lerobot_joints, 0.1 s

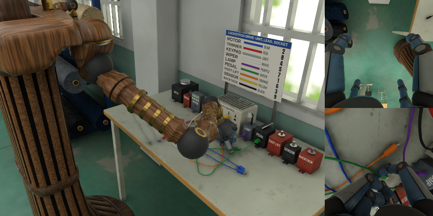R joints 75 63 -104 108 37 -82 81, 657 -472 806, 31 -27 -91, 68 -61 41, 0, tips 0 33 124, 14 1 167, -1 -29 69, -14 1 167. L joints 107 95 -77 115 100 -100 142, 399 650 1162, 0 0 -100, 67 -74 0, 195, tips 0 110 179, 110 0 179, 0 -110 179, -110 0 179. Torso joints 342. Base. Camera -351 -1149 1640, 57 69 -45, 77 -64 -2
{"right_j1.pos": 75.5, "right_j2.pos": 63.5, "right_j3.pos": -103.7, "right_j4.pos": 108.1, "right_j5.pos": 36.5, "right_j6.pos": -82.0, "right_j7.pos": 81.4, "right_grip.pos": 0, "right_thumb_x.pos": 0.0, "right_thumb_y.pos": 33.0, "right_thumb_z.pos": 124.3, "right_index_x.pos": 13.9, "right_index_y.pos": 0.8, "right_index_z.pos": 167.0, "right_middle_x.pos": -0.7, "right_middle_y.pos": -28.8, "right_middle_z.pos": 68.5, "right_ring_x.pos": -13.9, "right_ring_y.pos": 0.7, "right_ring_z.pos": 167.0, "left_j1.pos": 106.9, "left_j2.pos": 95.0, "left_j3.pos": -76.7, "left_j4.pos": 115.1, "left_j5.pos": 100.5, "left_j6.pos": -99.6, "left_j7.pos": 141.9, "left_grip.pos": 100, "left_thumb_x.pos": 0.0, "left_thumb_y.pos": 109.7, "left_thumb_z.pos": 178.8, "left_index_x.pos": 109.8, "left_index_y.pos": 0.0, "left_index_z.pos": 178.8, "left_middle_x.pos": 0.0, "left_middle_y.pos": -109.7, "left_middle_z.pos": 178.9, "left_ring_x.pos": -109.8, "left_ring_y.pos": 0.0, "left_ring_z.pos": 178.8, "t1.pos": 341.7, "forward.pos": 0.0, "left.pos": 0.0, "turn_left.pos": 0.0}

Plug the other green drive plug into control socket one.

{"right_j1.pos": 75.6, "right_j2.pos": 63.6, "right_j3.pos": -103.5, "right_j4.pos": 108.3, "right_j5.pos": 36.8, "right_j6.pos": -82.1, "right_j7.pos": 81.2, "right_grip.pos": 0, "right_thumb_x.pos": 0.0, "right_thumb_y.pos": 33.5, "right_thumb_z.pos": 123.0, "right_index_x.pos": -1.2, "right_index_y.pos": 0.3, "right_index_z.pos": 156.2, "right_middle_x.pos": 0.6, "right_middle_y.pos": -25.8, "right_middle_z.pos": 59.1, "right_ring_x.pos": 1.1, "right_ring_y.pos": 0.3, "right_ring_z.pos": 156.2, "left_j1.pos": 106.9, "left_j2.pos": 95.0, "left_j3.pos": -76.6, "left_j4.pos": 115.1, "left_j5.pos": 100.5, "left_j6.pos": -99.6, "left_j7.pos": 141.9, "left_grip.pos": 100, "left_thumb_x.pos": 0.0, "left_thumb_y.pos": 109.7, "left_thumb_z.pos": 178.8, "left_index_x.pos": 109.8, "left_index_y.pos": 0.0, "left_index_z.pos": 178.8, "left_middle_x.pos": 0.0, "left_middle_y.pos": -109.7, "left_middle_z.pos": 178.9, "left_ring_x.pos": -109.8, "left_ring_y.pos": 0.0, "left_ring_z.pos": 178.8, "t1.pos": 341.4, "forward.pos": 0.0, "left.pos": 0.0, "turn_left.pos": 0.0}
